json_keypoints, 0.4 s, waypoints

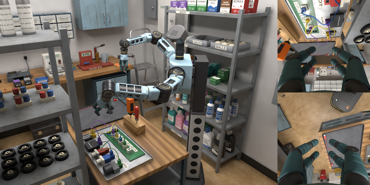R 521 -179 290, 8 4 -100, -44 90 0, 26, tips 18 -21 131, 19 21 131, -19 21 131, -19 -21 131. L 499 531 266, 35 -44 -82, 80 60 1, 40, tips 18 28 131, 19 -28 131, -19 -28 131, -19 28 131. Base. Camera 109 1639 884, 14 -90 -40, -99 -14 -2
{"right": {"points": [512.3, -184.0, 409.4, 531.5, -199.7, 289.8, 511.3, -158.9, 289.9], "thumb": [18.5, -20.7, 130.8], "index": [18.6, 21.0, 131.1], "middle": [-18.6, 20.7, 131.3], "ring": [-18.6, -20.6, 131.0]}, "left": {"points": [456.3, 584.5, 365.2, 522.5, 549.5, 266.7, 474.7, 513.1, 265.8], "thumb": [18.3, 28.4, 131.4], "index": [18.6, -27.9, 131.3], "middle": [-18.6, -27.7, 131.4], "ring": [-18.6, 27.6, 131.2]}, "base": [0.0, 0.0, 0.000]}

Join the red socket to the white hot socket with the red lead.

{"right": {"points": [512.4, -184.1, 409.3, 531.5, -199.8, 289.7, 511.3, -159.0, 289.8], "index": [18.6, 21.3, 131.2], "middle": [-18.6, 21.1, 131.3], "ring": [-18.6, -20.6, 131.2]}, "left": {"points": [476.3, 431.2, 380.4, 530.7, 385.1, 279.4, 476.1, 361.2, 278.4], "thumb": [18.3, 28.5, 131.3], "index": [18.6, -28.2, 131.2], "middle": [-18.6, -27.9, 131.3], "ring": [-18.6, 27.8, 131.2]}, "base": [-0.1, 0.0, 0.001]}
